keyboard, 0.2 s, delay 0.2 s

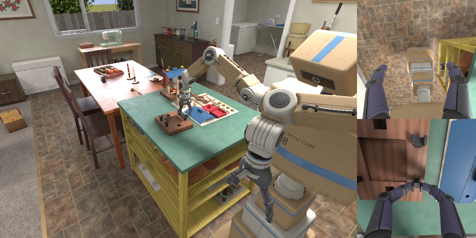R 37 701 1150, 1 100 0, 86 -1 51, 16, tips 0 -16 145, 0 17 146. L 196 503 360, 0 100 0, -53 0 85, 126, tips 0 75 146, 0 -74 147. Base. Camera 768, -1 53 85, 100 2 0

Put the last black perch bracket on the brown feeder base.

R> z7 thumb 0 -4 1 index 0 6 1
